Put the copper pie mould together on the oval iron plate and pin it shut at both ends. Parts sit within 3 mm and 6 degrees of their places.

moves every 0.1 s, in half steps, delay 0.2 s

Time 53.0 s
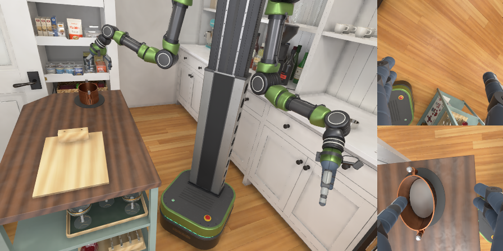C531 R374607589486594531592500540100t500441645i512558647m488558647e478575555 L626631384505594467439477425126t500575645i512426647m488426647e593576491

hold
hold
hold
hold
hold
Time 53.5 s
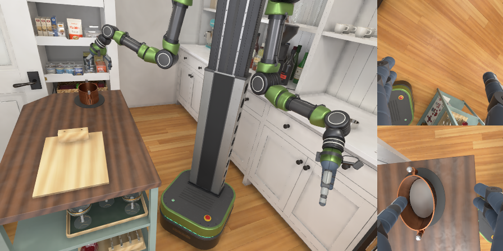C531 R374607589486594531592500540100t500441645i512558647m488558647e478575555 L626631384505594467439477425126t500575645i512426647m488426647e593576491

done
